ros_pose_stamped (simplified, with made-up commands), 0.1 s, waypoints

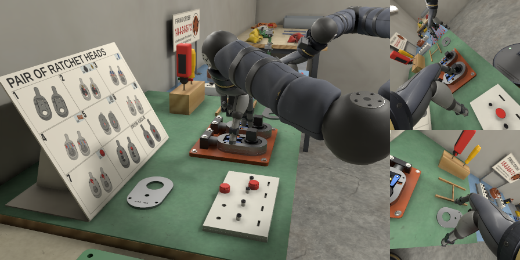R 439 -241 91, 0 1 -100, 93 -36 0, 96, tips 15 -13 123, 24 101 126, 6 107 126, -10 41 66, -21 39 59. L 501 161 103, -1 0 -100, 10 100 0, 96, tips 15 12 123, 24 -105 125, 7 -106 126, -10 -40 66, -22 -39 59. Base. Camera 366 967 422, 27 -89 -37, -96 -29 0
right_pose: {position: {x: 0.4386, y: -0.2406, z: 0.0911}, orientation: {x: -0.823, y: -0.568, z: -0.001, w: 0.003}}
right_gripper: {position: 0.0960}
right_thumb: {thumb_x: 0.0153, thumb_y: -0.0125, thumb_z: 0.1229}
right_index: {index_x: 0.0237, index_y: 0.1015, index_z: 0.1257}
right_middle: {middle_x: 0.0060, middle_y: 0.1066, middle_z: 0.1258}
right_ring: {ring_x: -0.0098, ring_y: 0.0405, ring_z: 0.0657}
right_little: {little_x: -0.0214, little_y: 0.0388, little_z: 0.0592}
left_pose: {position: {x: 0.5008, y: 0.1605, z: 0.1034}, orientation: {x: -0.048, y: -0.999, z: -0.001, w: 0.003}}
left_gripper: {position: 0.0960}
left_thumb: {thumb_x: 0.0149, thumb_y: 0.0119, thumb_z: 0.1229}
left_index: {index_x: 0.0237, index_y: -0.1052, index_z: 0.1245}
left_middle: {middle_x: 0.0066, middle_y: -0.1064, middle_z: 0.1256}
left_ring: {ring_x: -0.0096, ring_y: -0.0404, ring_z: 0.0660}
left_little: {little_x: -0.0217, little_y: -0.0394, little_z: 0.0591}
base: {forward: 0.0000, left: 0.0000, turn_left: 0.000}

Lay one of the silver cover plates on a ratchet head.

right_pose: {position: {x: 0.4429, y: -0.2550, z: 0.0761}, orientation: {x: -0.796, y: -0.605, z: -0.001, w: 0.003}}
right_gripper: {position: 0.0893}
right_thumb: {thumb_x: 0.0154, thumb_y: -0.0051, thumb_z: 0.1243}
right_index: {index_x: 0.0237, index_y: 0.1000, index_z: 0.1257}
right_middle: {middle_x: 0.0060, middle_y: 0.1006, middle_z: 0.1257}
right_ring: {ring_x: -0.0104, ring_y: 0.0410, ring_z: 0.0642}
right_little: {little_x: -0.0212, little_y: 0.0389, little_z: 0.0593}
left_pose: {position: {x: 0.5137, y: 0.1696, z: 0.1034}, orientation: {x: 0.005, y: -1.000, z: -0.001, w: 0.003}}
left_gripper: {position: 0.0858}
left_thumb: {thumb_x: 0.0149, thumb_y: 0.0029, thumb_z: 0.1249}
left_index: {index_x: 0.0236, index_y: -0.0995, index_z: 0.1257}
left_middle: {middle_x: 0.0065, middle_y: -0.1004, middle_z: 0.1255}
left_ring: {ring_x: -0.0096, ring_y: -0.0404, ring_z: 0.0661}
left_little: {little_x: -0.0215, little_y: -0.0391, little_z: 0.0590}
base: {forward: 0.0000, left: 0.0000, turn_left: -0.001}
